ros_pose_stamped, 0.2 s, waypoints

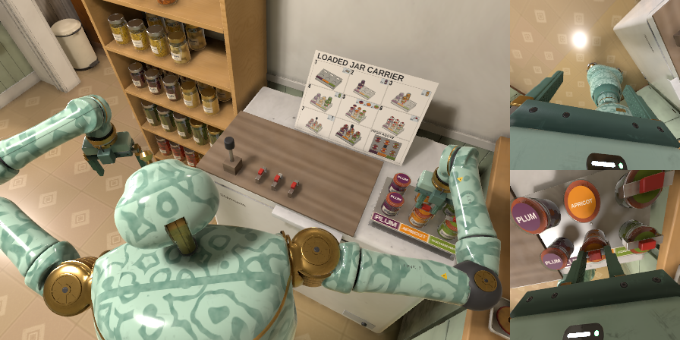R 267 -631 116, 0 0 -100, -58 -82 0, 34. L 419 218 249, 0 0 -100, 0 -100 0, 110. Base. Camera -171 -121 968, 60 -3 -80, -10 -99 -4
right_pose: {position: {x: 0.2665, y: -0.6314, z: 0.1157}, orientation: {x: 0.953, y: -0.303, z: -0.001, w: 0.002}}
right_gripper: {position: 0.0337}
left_pose: {position: {x: 0.4194, y: 0.2181, z: 0.2485}, orientation: {x: 1.000, y: 0.000, z: 0.000, w: 0.000}}
left_gripper: {position: 0.1100}
base: {forward: 0.0000, left: 0.0000, turn_left: 0.000}

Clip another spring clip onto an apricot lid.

right_pose: {position: {x: 0.2693, y: -0.6251, z: 0.1454}, orientation: {x: 0.953, y: -0.303, z: 0.000, w: 0.001}}
right_gripper: {position: 0.0377}
left_pose: {position: {x: 0.4196, y: 0.2182, z: 0.2483}, orientation: {x: 1.000, y: 0.001, z: 0.000, w: 0.000}}
base: {forward: -0.0004, left: -0.0001, turn_left: 0.000}
